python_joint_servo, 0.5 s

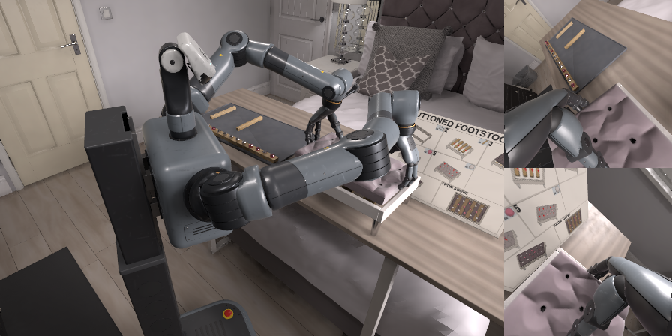R joints 101 38 -90 68 101 -91 116, 672 -84 174, -20 40 -89, 32 -84 -45, 96, tips 17 -13 122, 29 108 123, 6 108 124, -18 107 121. L joints 117 55 -108 97 119 -87 165, 582 144 186, 12 -36 -92, 36 -85 38, 96, tips 17 13 122, 29 -108 123, 6 -108 124, -18 -107 121. Torso joints 622. Base. Camera -55 -713 767, 31 77 -56, 92 -38 -2
right.servo_j([1.758, 0.668, -1.575, 1.191, 1.764, -1.585, 2.023])
right.gripper.move(0.096)
right.move_thumb(0.017, -0.013, 0.122)
right.move_index(0.029, 0.108, 0.123)
right.move_middle(0.006, 0.108, 0.124)
right.move_ring(-0.018, 0.107, 0.121)
left.servo_j([2.049, 0.959, -1.893, 1.689, 2.078, -1.522, 2.888])
left.gripper.move(0.096)
left.move_thumb(0.017, 0.013, 0.122)
left.move_index(0.029, -0.108, 0.123)
left.move_middle(0.006, -0.108, 0.124)
left.move_ring(-0.018, -0.107, 0.121)
torso.move(0.622)
base.move(0.000, 0.000, 0.000)

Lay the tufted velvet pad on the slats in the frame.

right.servo_j([1.752, 0.713, -1.581, 1.321, 1.733, -1.517, 2.108])
right.gripper.move(0.089)
right.move_index(0.029, 0.104, 0.123)
right.move_middle(0.006, 0.086, 0.125)
right.move_ring(-0.017, 0.100, 0.123)
left.servo_j([2.062, 0.983, -1.928, 1.774, 2.038, -1.403, 2.945])
left.gripper.move(0.090)
left.move_index(0.029, -0.108, 0.122)
left.move_middle(0.006, -0.083, 0.126)
left.move_ring(-0.017, -0.098, 0.124)
